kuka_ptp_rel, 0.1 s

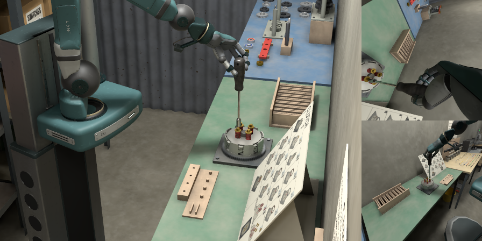R joints -41 -8 133 3 -55, 429 290 300, 65 -10 -75, 14 99 0, 25, tips 15 25 124, 24 64 125, 6 66 125. Torso joints 663. Base. Camera 1182 -1097 1041, -50 71 -50, 83 56 -2

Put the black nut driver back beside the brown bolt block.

PTP_REL {A1 0.42, A2 -0.45, A3 -0.55, A4 1.46, A5 0.19}
GRIP(9.9)
